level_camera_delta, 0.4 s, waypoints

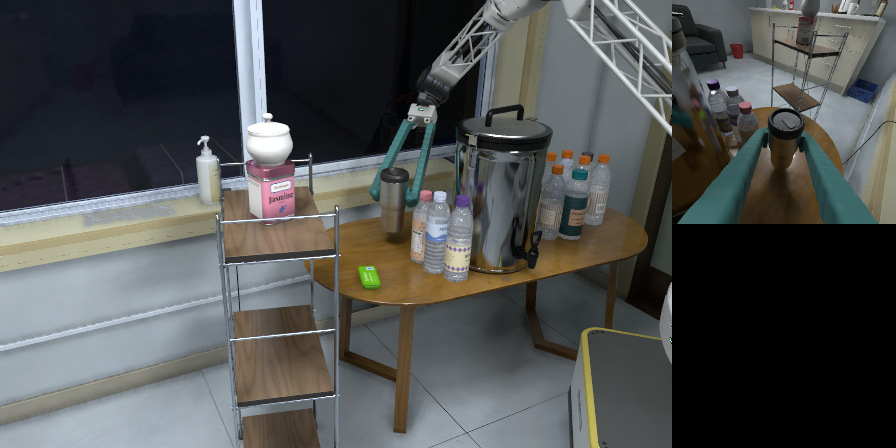R 168 584 1531, -34 64 -68, -89 0 45, 79. Camera 737, 0 40 91, 100 0 0

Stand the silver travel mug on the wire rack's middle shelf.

R480498485500500500476
